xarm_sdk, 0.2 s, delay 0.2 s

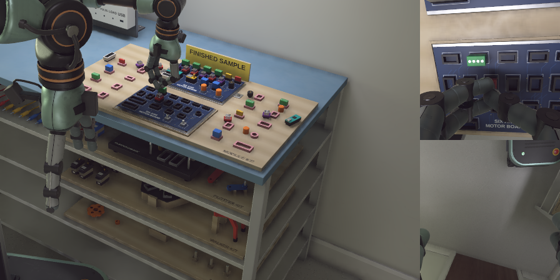R 328 -368 1069, 0 0 -100, 0 100 0, 126, tips 0 -75 146, 12 74 147, -12 74 147. L 332 319 852, -8 5 -100, 88 -46 -9, 0, tips 0 2 139, 12 -4 142, -12 -5 142. Base. Camera 586 -1018 1584, -7 83 -55, 99 13 6
right.set_servo_cartesian([327.7, -368.3, 1069.5, 180.0, -0.1, -180.0])
right.set_gripper_position(850)
right.move_thumb(0.0, -74.9, 145.6)
right.move_index(11.5, 73.6, 146.7)
right.move_middle(-11.5, 73.6, 146.7)
left.set_servo_cartesian([331.9, 318.9, 851.9, -174.7, -0.2, 62.3])
left.set_gripper_position(0)
left.move_thumb(0.0, 2.0, 138.9)
left.move_index(11.5, -4.3, 142.1)
left.move_middle(-11.5, -4.7, 142.0)
base.move(0.0, 0.0, 0.0)

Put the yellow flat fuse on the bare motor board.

right.set_servo_cartesian([328.1, -369.8, 1068.7, 180.0, -0.1, -180.0])
left.set_servo_cartesian([427.3, 306.5, 858.5, -176.9, 0.0, 41.6])
left.set_gripper_position(91)
left.move_thumb(0.0, 16.0, 145.9)
left.move_index(11.5, -14.3, 147.1)
left.move_middle(-11.5, -14.7, 147.0)
base.move(-0.1, -0.1, 0.0)
